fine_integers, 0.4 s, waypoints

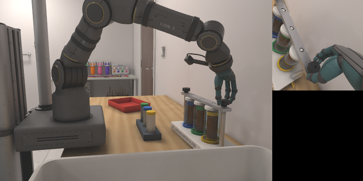R 536 -206 188, 0 0 -100, 90 44 -1, 36, tips 13 14 105, 20 62 105, 5 63 105. Base. Camera 144 -812 328, 18 97 -16, 98 -19 0
53572,-20570,18771,-16567,-26652,62,3596,1277,1418,10458,2011,6243,10539,549,6305,10532,0,0,0

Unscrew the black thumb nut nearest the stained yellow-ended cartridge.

53563,-20649,18683,-26226,-17109,63,3655,1282,1487,10457,2012,6390,10540,547,6341,10529,-10,14,0
